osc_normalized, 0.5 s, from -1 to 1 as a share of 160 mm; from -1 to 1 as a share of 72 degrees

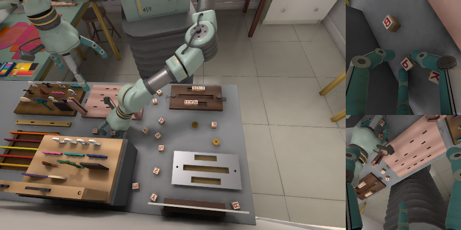R 380 -280 280, 0 0 -100, -99 -17 0, 142, tips 0 -82 147, 71 41 147, -71 41 147. L 496 -289 29, 6 -61 -79, -90 31 -31, 33, tips 0 23 147, 21 -12 147, -22 -13 147. Base. Camera 812 -42 640, -49 3 -87, 18 98 -7

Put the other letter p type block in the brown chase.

[0.000, 0.000, 0.000, 0.000, 0.000, 0.000, -1.00, 0.000, 0.000, 0.000, 0.000, 0.000, 0.000, 0.000, 0.000, 0.000, 0.000, 0.000, 0.000, 0.000, 0.000, 0.000, 0.88, 0.000, -0.027, -0.012, -0.034, 0.016, -0.012, 0.035, 0.022, -0.014, 0.000, 0.000, 0.000]
